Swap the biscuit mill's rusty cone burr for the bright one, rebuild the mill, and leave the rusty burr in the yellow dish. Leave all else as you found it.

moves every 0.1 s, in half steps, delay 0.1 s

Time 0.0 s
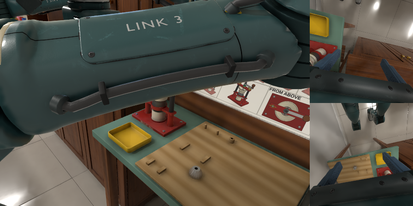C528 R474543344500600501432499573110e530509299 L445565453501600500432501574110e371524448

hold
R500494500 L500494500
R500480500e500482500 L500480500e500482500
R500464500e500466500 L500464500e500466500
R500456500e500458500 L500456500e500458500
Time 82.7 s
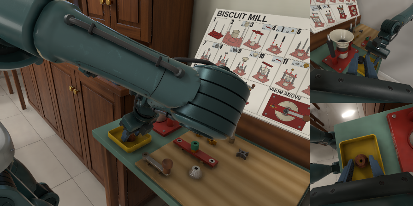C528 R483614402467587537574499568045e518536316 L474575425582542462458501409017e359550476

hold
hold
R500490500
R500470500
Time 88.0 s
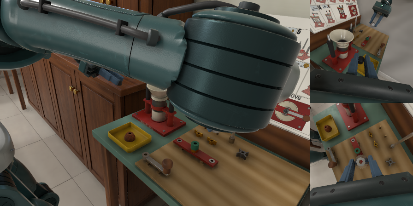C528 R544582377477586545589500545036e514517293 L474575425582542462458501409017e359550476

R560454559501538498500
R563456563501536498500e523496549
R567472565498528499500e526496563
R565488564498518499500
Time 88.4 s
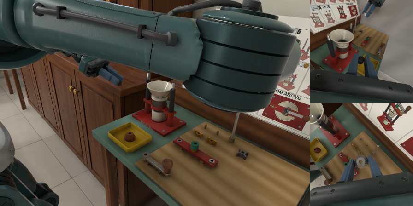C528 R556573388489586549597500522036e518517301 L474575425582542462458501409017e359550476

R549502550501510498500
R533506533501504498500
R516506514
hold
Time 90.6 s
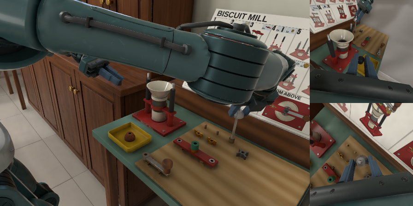C528 R567587400493586550599500513036e522524318 L474575425582542462458501409017e359550476

R500572500500498500500
R500560500
R498548499
R498534499
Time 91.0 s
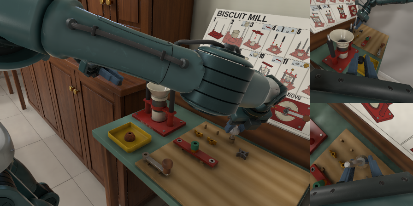C528 R567602400493586550599500514036e521531323 L474575425582542462458501409017e359550476

R498522499
R500510500
hold
hold
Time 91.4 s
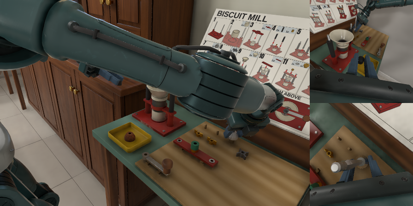C528 R567608400493586550599500514036e520534324 L474575425582542462458501409017e359550476

R498502499500500500518
hold
hold
hold
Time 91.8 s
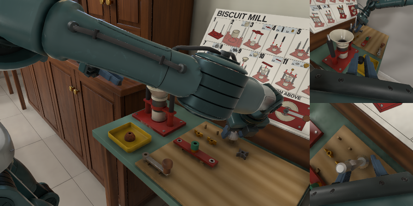C528 R567608400493586550599500514050e520534324 L474575425582542462458501409017e359550476

R501494498
R503484495
R506482483
R508488464
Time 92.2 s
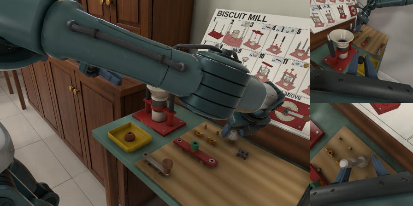C528 R567606399493586550599500514054e521533323 L474575425582542462458501409017e359550476

R512496446
R515500434
R512500442
R509500458
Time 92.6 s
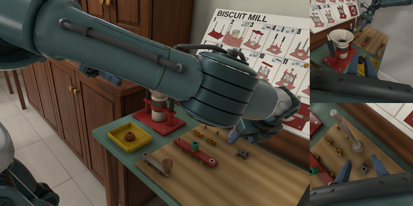C528 R570605387493586550599500514054e520531316 L474575425582542462458501409017e359550476

R504500478
R502498490500502500500
hold
hold
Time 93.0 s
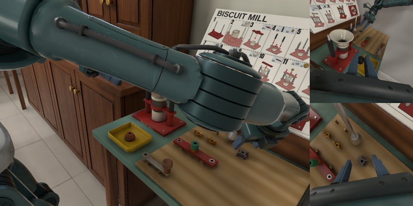C528 R571605382493586550599500514054e519531313 L474575425582542462458501409017e359550476

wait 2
R497518501
R496534503
R496538503
R497532501
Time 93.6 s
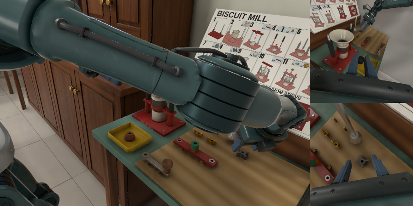C528 R571608383494586550599500513054e519533314 L473575425582542462458501409017e359550476

R498520499
hold
R500500500
R500500500500500500460
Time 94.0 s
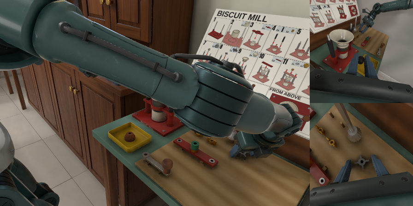C528 R571613383494586550599500513054e519535315 L474575425582542462458501409017e359550476

R500500500500500500460
R500500500500500500460
R500500500500500500461
R500500500
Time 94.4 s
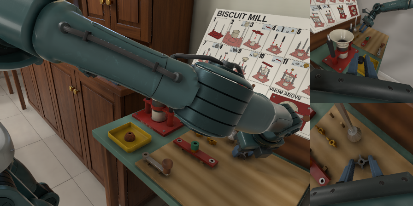C528 R570613383494586550599500513037e519535315 L474575425582542462458501409017e359550476

hold
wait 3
R500480500
R500456500
R502428501
